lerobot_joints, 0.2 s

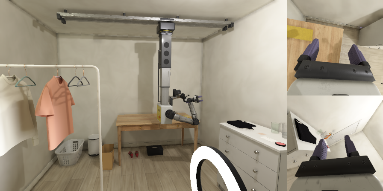R joints 68 1 -19 124 -45 -98 111, 493 -231 1233, 79 -57 21, -32 -9 94, 51. L joints 128 61 -100 113 83 -78 -127, 532 310 1086, 67 0 -74, 0 -100 0, 85. Torso joints 223. Base. Camera -606 -2229 1498, 12 99 -10, 99 -12 0
{"right_j1.pos": 67.8, "right_j2.pos": 0.6, "right_j3.pos": -19.3, "right_j4.pos": 124.1, "right_j5.pos": -44.8, "right_j6.pos": -97.8, "right_j7.pos": 110.5, "right_grip.pos": 55, "left_j1.pos": 127.9, "left_j2.pos": 60.8, "left_j3.pos": -100.4, "left_j4.pos": 113.0, "left_j5.pos": 82.7, "left_j6.pos": -77.9, "left_j7.pos": -126.9, "left_grip.pos": 90, "t1.pos": 222.7, "forward.pos": 0.0, "left.pos": 0.0, "turn_left.pos": 0.0}

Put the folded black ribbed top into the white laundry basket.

{"right_j1.pos": 67.8, "right_j2.pos": 0.7, "right_j3.pos": -19.2, "right_j4.pos": 124.1, "right_j5.pos": -44.7, "right_j6.pos": -97.8, "right_j7.pos": 110.5, "right_grip.pos": 55, "left_j1.pos": 127.9, "left_j2.pos": 60.7, "left_j3.pos": -100.4, "left_j4.pos": 113.0, "left_j5.pos": 82.6, "left_j6.pos": -77.8, "left_j7.pos": -126.7, "left_grip.pos": 90, "t1.pos": 222.7, "forward.pos": 20.2, "left.pos": -1.1, "turn_left.pos": -4.7}
